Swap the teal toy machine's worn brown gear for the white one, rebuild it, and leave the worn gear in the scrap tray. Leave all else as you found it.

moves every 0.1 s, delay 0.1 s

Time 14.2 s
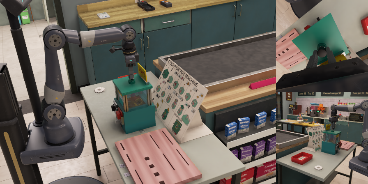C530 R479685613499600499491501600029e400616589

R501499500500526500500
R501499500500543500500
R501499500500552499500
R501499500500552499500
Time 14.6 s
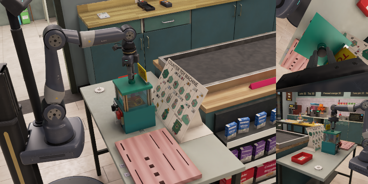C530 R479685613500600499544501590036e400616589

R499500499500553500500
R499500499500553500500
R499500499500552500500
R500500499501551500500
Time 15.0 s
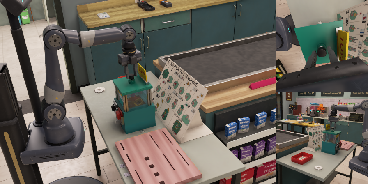C530 R479685613500600499595501531037e400616589

R500499499501552500500
R499499499500553500500
R499499499500552500500
R500500500500553500500
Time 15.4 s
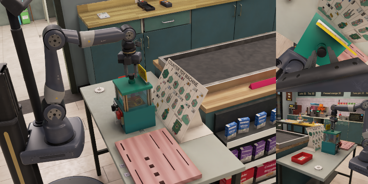C530 R479685613500600499590500456037e399616589

R500500500500553500500
R499500499500553500500
R499499499501552500500
R500499499501552500500
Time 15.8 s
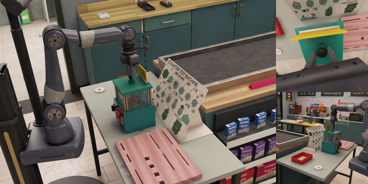C530 R479685613500600499531499405037e399616589

R500500499500552500500
R500500499500552500500
R499500500501552500500
R499499500501552500500
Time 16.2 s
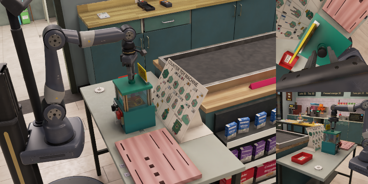C530 R479685613500600499455499411037e399616589

R500499499500552500500
R500500499500552500500
R500500500500551500500
R499499500501553500500
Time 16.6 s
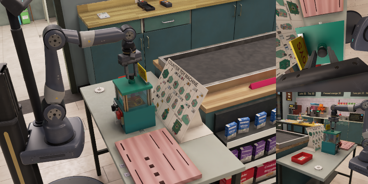C530 R479685613500600499405500469037e400616589

R499499499501552500500
R500500499500552500500
R500500499500553500500
R500500499500548500481
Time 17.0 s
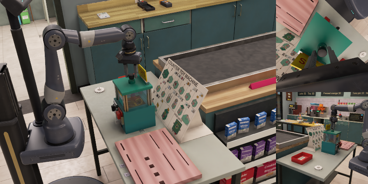C530 R479685613500600499411500545037e400616589

R499499499500527500500
R499499500500503500500
R500499499500476500500
R500499499500457500500
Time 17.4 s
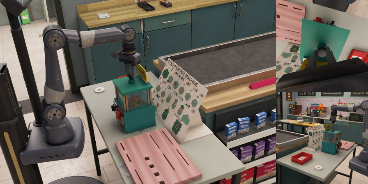C530 R479685613500600499415500553028e400616589

R500499499500449500500
R500499499500447500500
R500499499500447500500
R501499499500448500500
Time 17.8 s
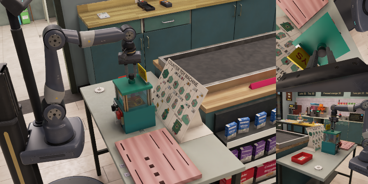C530 R479685613500600499403499478028e400616589

R501499499500448500500
R501499499500447500500
R501499499500448500500
R501499499500447500500
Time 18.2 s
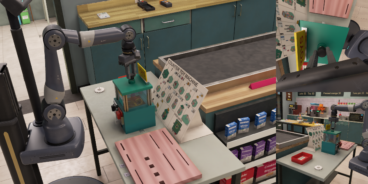C530 R479685613500600499447499415028e400616589

R501499499500448500500
R501499499500448500500
R501499499500447500500
R501499500500448499500
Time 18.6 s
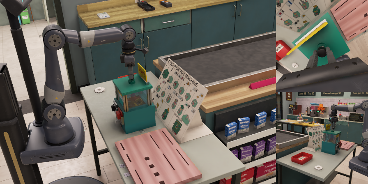C530 R479685613499600499522499403028e400616589

R501499500500448499500
R501499500500448500500
R501499500500448500500
R501499500500448499500
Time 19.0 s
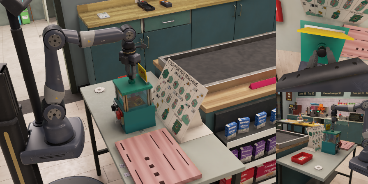C530 R479685613499600499585500447028e400616589

R501499500500448499500
R501499500500447499500
R501499500500448499500
R501499500500448500500
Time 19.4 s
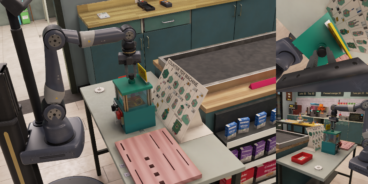C530 R479685613499600499597501523028e400616589

R501499500500448500500
R500499500500448499500
R500499500500448500500
R500499500500447500500
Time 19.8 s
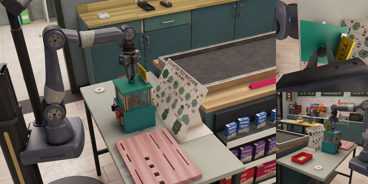C530 R479685613500600499553501585028e400616589

R500499500500448500500
R500499500500451500500
R500499500500470500500
R500499499500489500500
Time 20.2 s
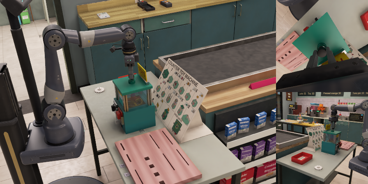C530 R479685613500600499491501600028e400616589

hold
hold
R500499500500503500510
R500499500500509500509
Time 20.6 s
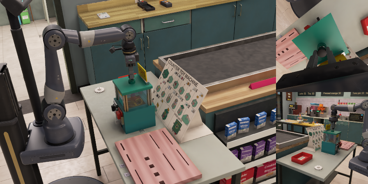C530 R479684613500600499491501600033e400616589

R500500499500526500500
R500500499500543500500
R499500499500550500500
R499500499500552500500
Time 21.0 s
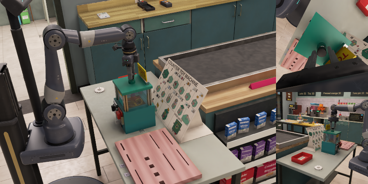C530 R479685613500600499545501589037e400616589

R500499499500552500500
R500499499500553500500
R499500500500553500500
R499500500500552500500
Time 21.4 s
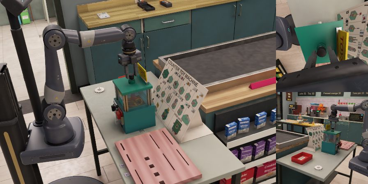C530 R479685613500600499595500532037e399616589

R500499499500552500500
R500499499501553500500
R500500499501552500500
R499500499500552500500
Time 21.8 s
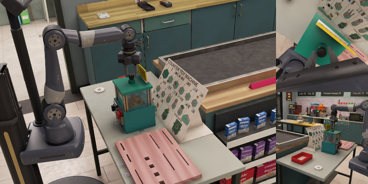C530 R479685613500600500590500456037e399616589

R499500500500553500500
R499499500500552500500
R500499499500552500500
R500499499501553500500
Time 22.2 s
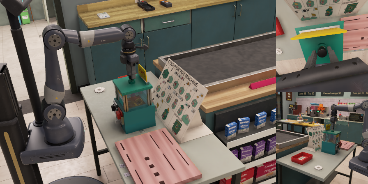C530 R479684613500600499532499405037e399616589

R500500499501552500500
R499500499500552500500
R500500500500553500500
R500499500501551500500
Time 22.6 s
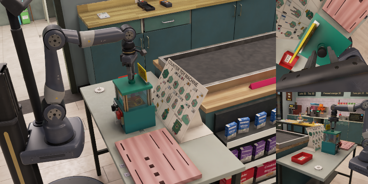C530 R479685613500600499455499411037e399616589

R500499499501552500500
R499499499500553500500
R499500499500552500500
R500500500500553500500
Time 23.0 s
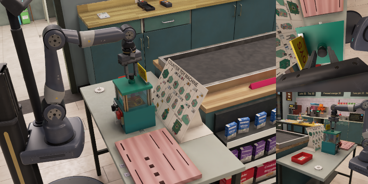C530 R479685613500600499405500469037e399616589

R500500499500552500500
R500500499500551500500
R499499499501551500500
R499499500501549500481
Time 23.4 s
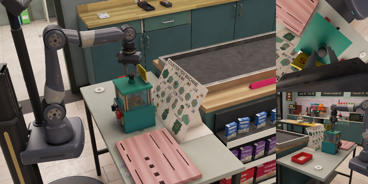C530 R479685613500600499411500545037e400616589

R499499499500528500500
R500500499500502500500
R500500499500476500500
R500500499500457499500
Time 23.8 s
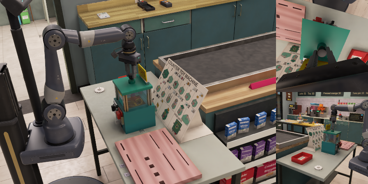C530 R479684613500600500415500553028e400616589

R500500499500448499500
R500500499500447500500
R500500499499447500500
R501500499500448499500
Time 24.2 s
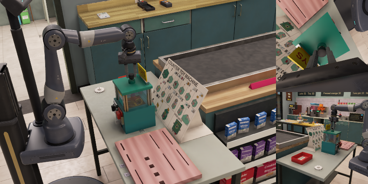C530 R479684613499600499402499478028e399616589

R501500499500448499500
R501500499500448499500
R501500499500447499500
R501500499500447499500
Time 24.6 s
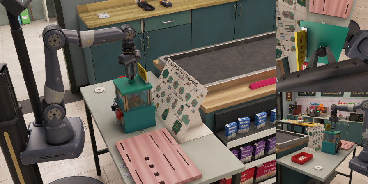C530 R479684613499600499446499416028e399616589

R501500499500447499500
R501500499500449499500
R501500499500448500500
R501500500500447500500
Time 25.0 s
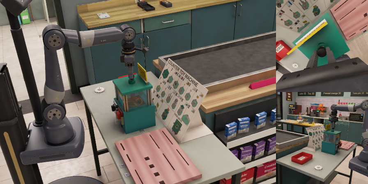C530 R479684613499600499522499402028e399616589

R501500500500448499500
R501500500500448499500
R501500500500447500500
R501500500500448500500
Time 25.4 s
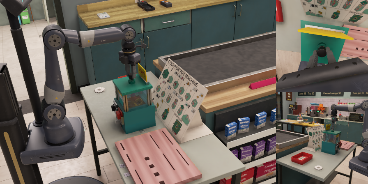C530 R479684613499600499584500446028e400616589

R501500500500447499500
R501500500500448499500
R501500500500448500500
R501500500500447500500
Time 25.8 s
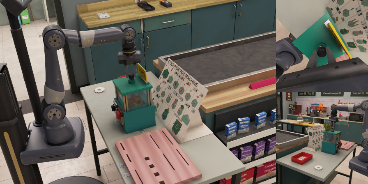C530 R479684613499600499597501522028e400616589

R500500500500448499500
R500500500500447499500
R500500500500447500500
R500500500500448500500
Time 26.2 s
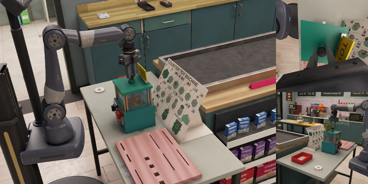C530 R479684613500600499553501585028e400616589

R500500500500447500500
R500500500500451500500
R500500500500470500500
R500500499500488500500
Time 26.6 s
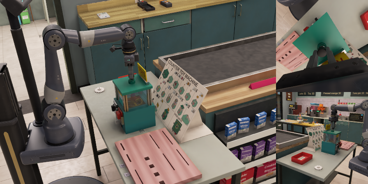C530 R479684613500600499491501600028e399616589

hold
hold
R500500500500503500510
R500500500500509500509
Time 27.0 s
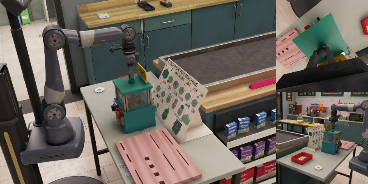C530 R479684613500600499491501600029e399616589

R500500499500526500500
R500499499500543500500
R500499499500551500500
R499500500500552500500
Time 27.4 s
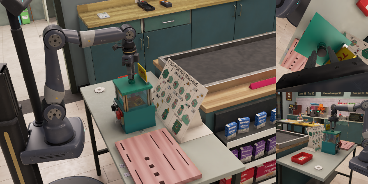C530 R479684613500600499545501590037e400616589

R499500499500552500500
R500499499500552500500
R500499499501553500500
R499500500501553500500
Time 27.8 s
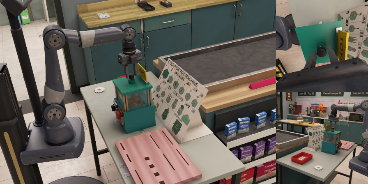C530 R479684613500600499595500532037e400616589

R499500499500552500500
R500500499500552500500
R500499499500552500500
R500499500500553500500
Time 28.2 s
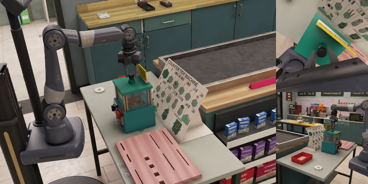C530 R479684613500600499589500455037e399616589

R500500500500552500500
R499500499500551500500
R499500499501552500500
R499499499501551500500
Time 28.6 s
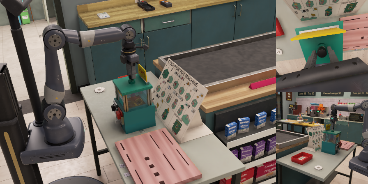C530 R479684613500600499531499405037e399616589

R500499499500552500500
R500499500500553500500
R500500500500552500500
R499500499501552500500
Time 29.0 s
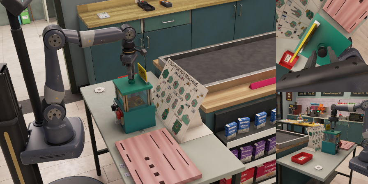C530 R479684613500600499455499411037e400616589

R499500499501552500500
R500499499500552500500
R500499500500553500500
R500500500500553500500
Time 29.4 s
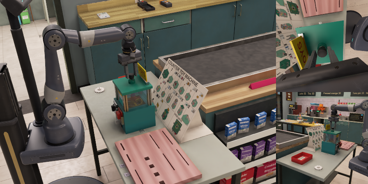C530 R479684613500600499405500469037e400616589

R499500499500552500500
R499500499500552500500
R499499499501551500500
R500499499501547500481
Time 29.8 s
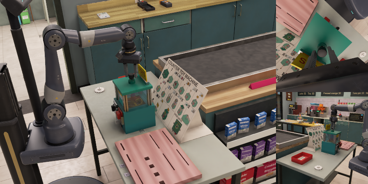C530 R479684613500600499411500546037e399616589

R500500499500527500500
R500500500500503500500
R500500499500476499500
R500500499500457499500
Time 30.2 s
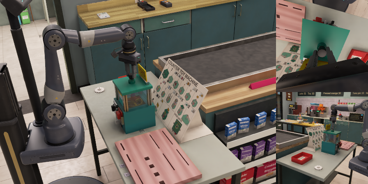C530 R479684613500600500415500553028e399616589

R500500499499449500500
R500500499499448500500
R500500499500448499500
R501500499500448500500
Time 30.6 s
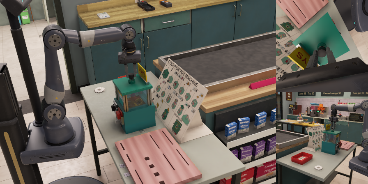C530 R479684613500600499402499479028e399616589

R501500499500447500500
R501500499500447499500
R501500499500447499500
R501500499500447500500
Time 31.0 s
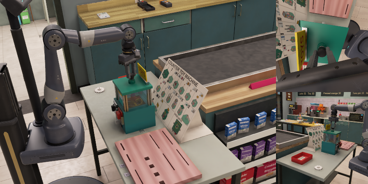C530 R479684613500600499446499416028e399616589

R501500499500448500500
R501500499500448499500
R501500500500447499500
R501500500500448500500
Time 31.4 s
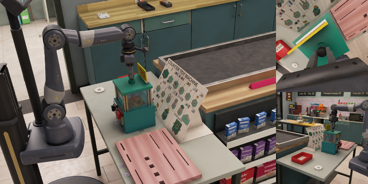C530 R479684613500600499522499402028e399616589

R501500500500448500500
R501500500500448500500
R501500500500448500500
R501500500500447499500
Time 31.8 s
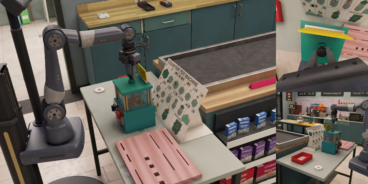C530 R479684613499600499584500446028e400616589

R501500500500447500500
R501500500500448500500
R501500500501449499500
R501500500501447500500
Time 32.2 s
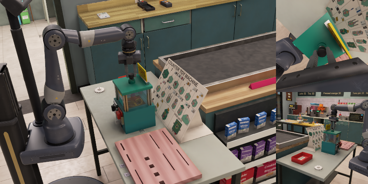C530 R479684613500600499597501523028e399616589

R500500500500448500500
R500500500500447499500
R500500500500447499500
R500500500500447500500
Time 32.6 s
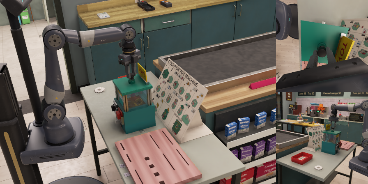C530 R479684613500600499554501584028e399616589

R500500500500447500500
R500500500500451500500
R500500500500469500500
hold
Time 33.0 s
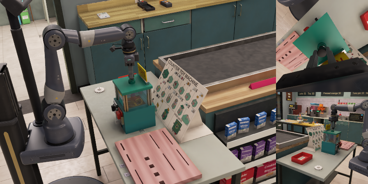C530 R479684613500600499491501600028e400616589

hold
hold
R500500499500503500510
R500500499500509500509
R500500500500526500500
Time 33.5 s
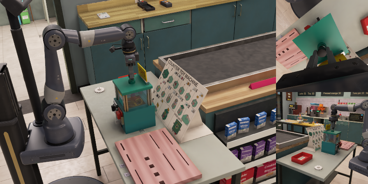C530 R479684613499600499493501600035e400616589

R500499500500543500500
R500499499500550500500
R499500499500552500500
R499500499500552500500
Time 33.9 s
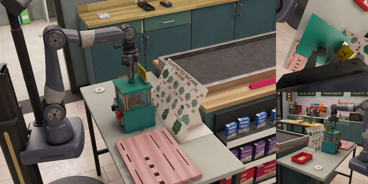C530 R479684613499600499553501585037e400616589

R500499499500552500500
R500499499500552500500
R499500499500552500500
R499500500500553500500
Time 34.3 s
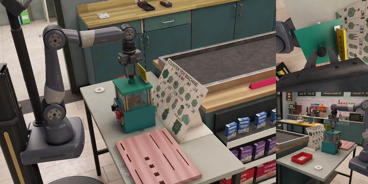C530 R479684613500600499598501522037e400616589

R500499500500552500500
R500499499500551500500
R500500499500553500500
R499500499500552500500
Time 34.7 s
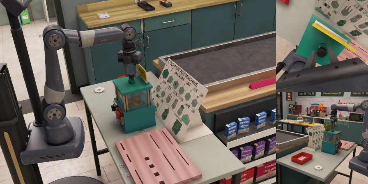C530 R479684613500600499585500447037e400616589

R499500499500552500500
R500499499501552500500
R500499500501551500500
R500500500500552500500
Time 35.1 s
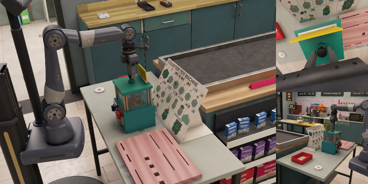C530 R479684613500600500522500402037e400616589

R499500499500553500500
R499500499500552500500
R500499499500553500500
R500499500500552500500
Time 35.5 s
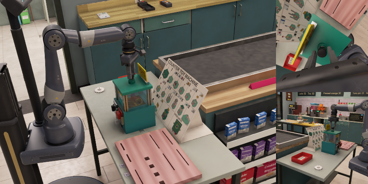C530 R479684613500600499446499416037e400616589

R499500499500551500500
R499500499500552500500
R500499499500553500500
R500499500501551500500
